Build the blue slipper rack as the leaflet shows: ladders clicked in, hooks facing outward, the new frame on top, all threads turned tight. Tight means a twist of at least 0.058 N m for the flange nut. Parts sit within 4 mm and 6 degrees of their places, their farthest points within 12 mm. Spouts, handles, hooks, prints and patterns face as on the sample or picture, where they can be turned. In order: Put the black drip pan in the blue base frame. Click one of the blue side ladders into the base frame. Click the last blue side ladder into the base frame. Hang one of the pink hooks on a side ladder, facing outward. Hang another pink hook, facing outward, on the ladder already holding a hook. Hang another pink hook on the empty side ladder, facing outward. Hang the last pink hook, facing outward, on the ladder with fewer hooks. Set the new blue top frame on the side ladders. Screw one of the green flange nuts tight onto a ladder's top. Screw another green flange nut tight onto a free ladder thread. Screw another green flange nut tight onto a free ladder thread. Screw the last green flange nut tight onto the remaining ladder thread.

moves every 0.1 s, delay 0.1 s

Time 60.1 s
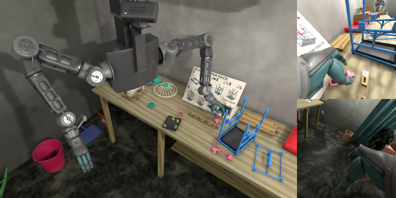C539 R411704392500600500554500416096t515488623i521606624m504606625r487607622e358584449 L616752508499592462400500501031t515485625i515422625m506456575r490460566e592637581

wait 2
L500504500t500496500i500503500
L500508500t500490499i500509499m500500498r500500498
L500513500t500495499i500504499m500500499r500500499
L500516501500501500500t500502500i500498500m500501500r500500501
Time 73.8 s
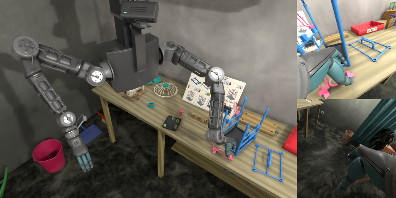C539 R411704392500600500554500416096t515488623i521606624m504606625r487607622e358584449 L614752427526592472426500432032t515485624i515421625m506456574r490460566e591658497

hold
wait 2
L499504501t500497500i500502500
L499508501t500491499i500508499m500500499r500500499
L498513502t500497500i500503500m500501500r500501500
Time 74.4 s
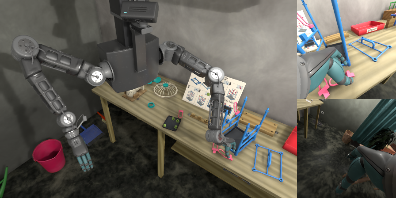C539 R411704392500600500554500416096t515488623i521606624m504606625r487607622e358584449 L613754427526592472426500432027t515482624i515424625m506456574r490460566e590660497

L498516501t500491499i500509499m500500498r500500498
L499517501t500503500i500497500m500500501r500500501
L499514500r500500501
L500509500500501500500
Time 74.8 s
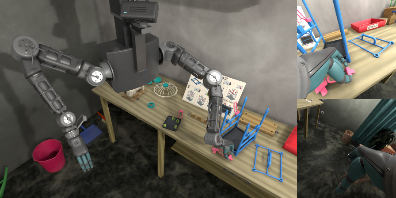C539 R411704392500600500554500416096t515488623i521606624m504606625r487607622e358584449 L613761427526592472426500432025t515480624i515425625m506457574r490460566e587664496

L500506500
hold
hold
hold
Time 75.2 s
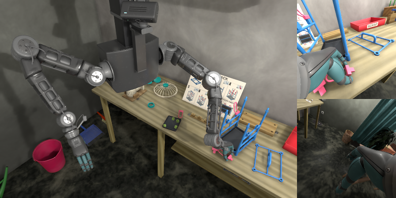C539 R411704392500600500554500416096t515488623i521606624m504606625r487607622e358584449 L613762427525592472426500433027t515482624i515424625m506456574r490460566e587665496

Lt500495501i500504501
hold
Lt500495500i500504500
Lt500495500i500506500
Lt500495500i500506500
